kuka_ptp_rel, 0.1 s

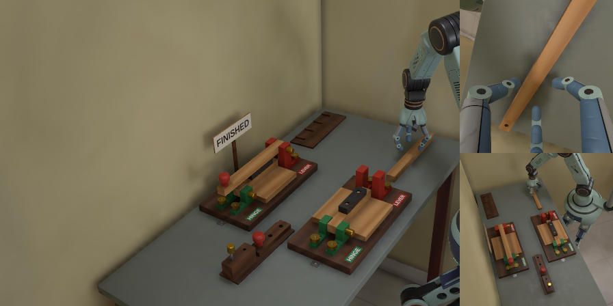R joints 72 17 122 17 39 -50, 104 -380 60, 1 1 -100, 82 -57 0, 60, tips 0 -38 147, 33 19 147, -33 19 146. Torso joints 181. Base. Camera 517 1391 1150, 11 -85 -52, -99 -7 -9

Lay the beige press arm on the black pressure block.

PTP_REL {A1 0.00, A2 0.24, A3 -0.02, A4 0.09, A5 -0.20, A6 -0.11}
GRIP(59.7)
